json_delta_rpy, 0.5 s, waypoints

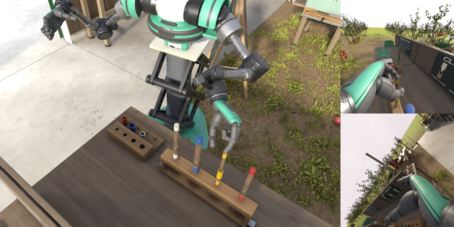R 487 -272 425, 35 94 5, 93 -34 -9, 96, tips 15 -12 123, 21 106 124, 4 106 125, -13 107 122, -28 104 102. L 650 471 303, 68 5 -74, -16 -96 -21, 17, tips 15 -25 124, 15 -70 126, 7 -44 74, -10 -40 66, -21 -39 59. Base. Camera 1144 567 953, -61 -32 -73, -47 88 0

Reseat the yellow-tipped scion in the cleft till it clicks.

{"right": {"position": {"x": 2.6, "y": 1.9, "z": -0.5}, "rotation": {"roll": -0.1, "pitch": 0.1, "yaw": 0.0}}, "left": {"position": {"x": -16.6, "y": -9.0, "z": 25.8}, "rotation": {"roll": -1.3, "pitch": 1.6, "yaw": 0.1}, "grip": 0.28, "thumb": {"thumb_x": 0.0, "thumb_y": 7.0, "thumb_z": 0.0}, "index": {"index_x": -1.0, "index_y": -6.6, "index_z": -0.7}, "middle": {"middle_x": 0.0, "middle_y": 0.0, "middle_z": 0.1}, "ring": {"ring_x": -0.1, "ring_y": 0.0, "ring_z": -0.4}, "little": {"little_x": 0.2, "little_y": 0.0, "little_z": 0.0}}, "base": {"forward": 0.0, "left": -0.1, "turn_left": 0.0}}
